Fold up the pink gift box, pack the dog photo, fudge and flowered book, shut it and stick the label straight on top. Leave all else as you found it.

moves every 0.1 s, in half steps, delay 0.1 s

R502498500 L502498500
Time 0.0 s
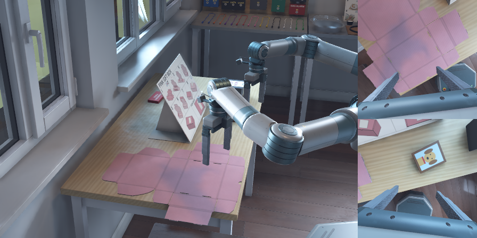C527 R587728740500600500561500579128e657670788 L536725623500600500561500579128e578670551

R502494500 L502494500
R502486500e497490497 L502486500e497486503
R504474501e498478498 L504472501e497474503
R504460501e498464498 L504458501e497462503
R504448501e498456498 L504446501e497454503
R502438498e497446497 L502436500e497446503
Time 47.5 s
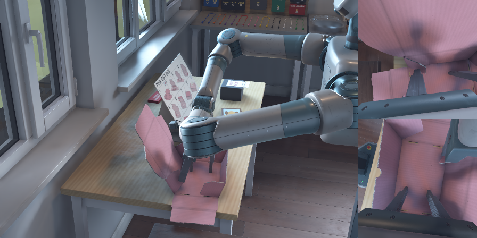C527 R523752640498599487401500513064e556645717 L504743610476597503513500599000e517653527

L564506378499500486500
L561508348498500484500e541490359
L545508366499500486500
L525504416
L512502464499500494500
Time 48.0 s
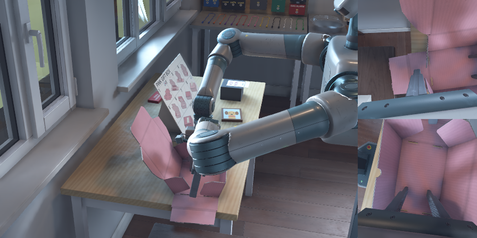C527 R523752640498599487401500513064e556645717 L514744585485599503513499599000e524651503

L503500493
L500500500
hold
L501500494501500498540
L500504463507500484540
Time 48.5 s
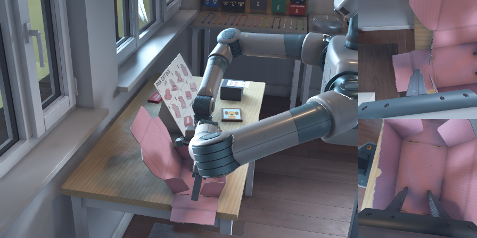C527 R523752640498599487401500513064e556645717 L515744584486599502513500599003e524651502

L497508427510500471540
L494516405510500473520
L493522407
L496532437e529506456
L497536472500500498500
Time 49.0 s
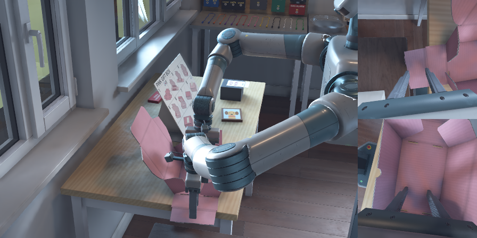C527 R523752640498599487401500513064e556645717 L514748567501600508512492599054e533651485

L500530498
L502522510
L504512518
L505506521
L502500518
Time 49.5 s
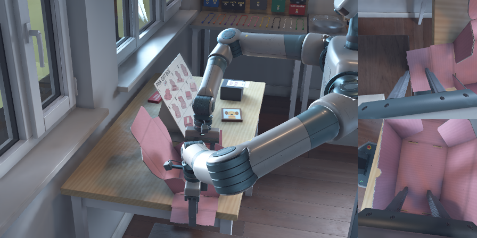C527 R523752640498599487401500513064e556645717 L514753568501600507512493599053e532653487

L503498514
L502498508
L503496503
L502494500501500506500
L502490500500500510500
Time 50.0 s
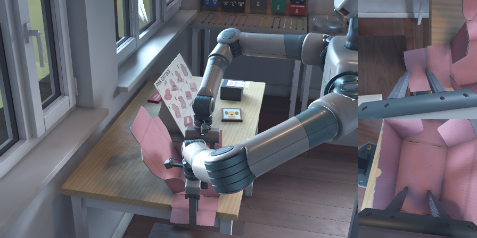C527 R523752640498599487401500513064e556645717 L514752570500600507512493599054e532653488

L500486500503500520500
L500484502502500526500
L501478504503500530500
L502470508503500532500
L503460514504500528500
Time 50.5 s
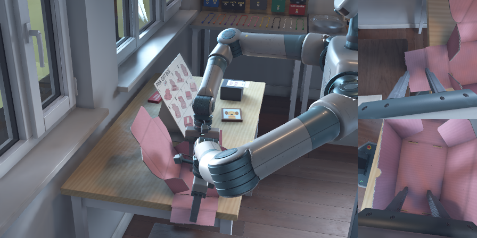C527 R523752640498599487401500513064e556645717 L514749570482598509514493599054e534654485

L503454522503500520500e493486506
L504450534e482482521
L505450548e470480540
L510458561e465488551
L510470570500500500500e462498564
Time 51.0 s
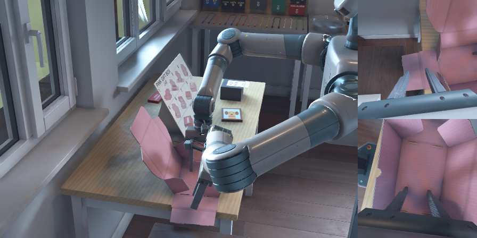C527 R523752640498599487401500513064e556645717 L515739578474596510514493599054e531651489

L511494573e462510573
L510516570e466518572
L508528553e475524561
L507528537
L503520520
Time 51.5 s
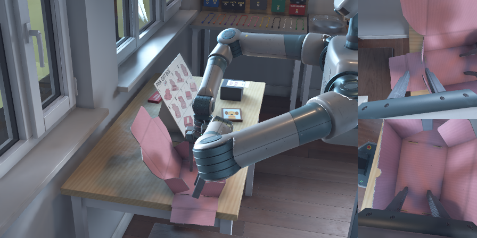C527 R523752640498599487401500513064e556645717 L517741591474596510514494599054e524654503

L500510502
L496508456494498501500
L492508415486496501500
L491506420
L495502454492498502500
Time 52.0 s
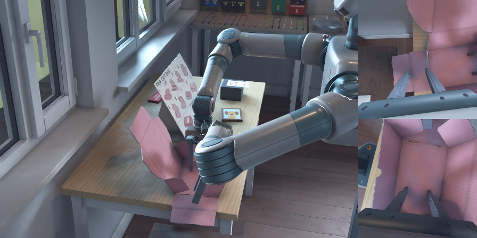C527 R523752640498599487401500513064e556645717 L516743583473596506513498599054e526655500

hold
hold
hold
L499506478513504487500
L495512454527508475500e560482396
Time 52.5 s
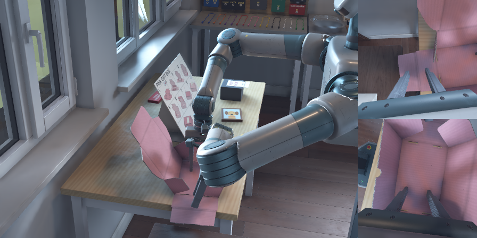C527 R523752640498599487401500513064e556645717 L515744579474596505513499599054e528654495

L493512434537508467500e582474368
L491510434543508463500
L492514448543504463500
L490522465539502466500
L492530483530500479500
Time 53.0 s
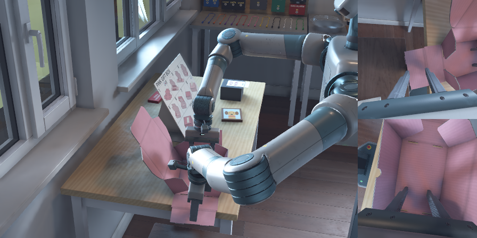C527 R523752640498599487401500513064e556645717 L514747567498595530514470594054e541651475

L495534497518500490500
L502528508
L504520516
L505510519
L505502521
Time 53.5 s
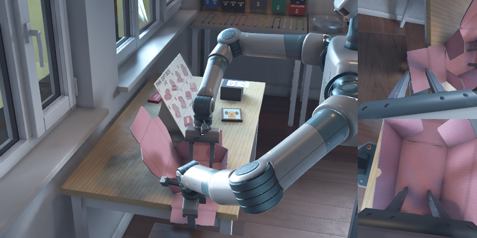C527 R523752640498599487401500513064e556645717 L513753568505591541512459591054e545655472

L504490518
L503476514
L504466516497500507500
L505460519495500514500
L508456527489500521500
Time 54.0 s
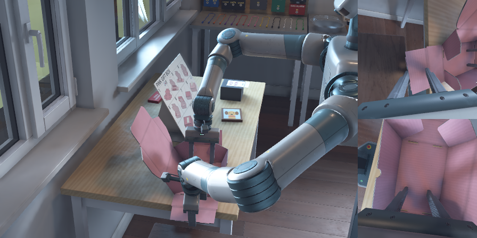C527 R523752640498599487401500513064e556645717 L514749569502593538513463592055e544653472

L510454535484500526500e473480527
L511454547476498530500
L511456555470496532500
L510460568470494530500
L507466574471492525500
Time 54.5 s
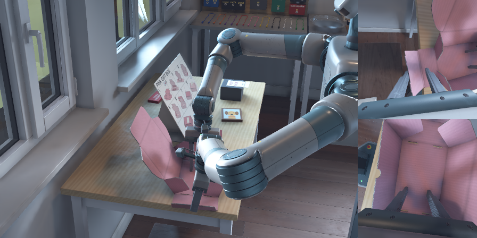C527 R523752640498599487401500512064e556645717 L515740577481596519517484597054e534650484

L508486576481494517500
L509506572490496509500e449516598
L509520555e469518569
L507524539
L505520523
